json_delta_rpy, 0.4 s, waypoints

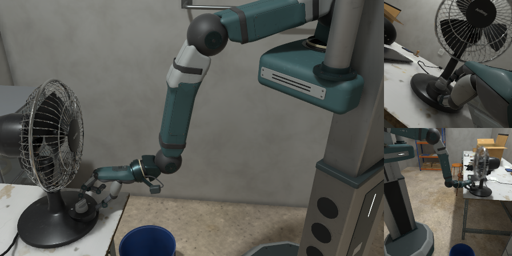R 317 608 47, 13 64 -76, 51 61 60, 19, tips 16 24 123, 15 73 125, 6 44 67. Camera -423 866 692, 67 -55 -49, -63 -77 1

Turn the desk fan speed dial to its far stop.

{"arm": {"position": {"x": -0.6, "y": -2.7, "z": 17.0}, "rotation": {"roll": -0.3, "pitch": -0.2, "yaw": 0.0}, "grip": 0.23, "thumb": {"thumb_x": 0.0, "thumb_y": -2.2, "thumb_z": 0.0}, "index": {"index_x": 0.0, "index_y": 2.5, "index_z": 0.0}, "middle": {"middle_x": 0.0, "middle_y": 0.5, "middle_z": 1.1}}}
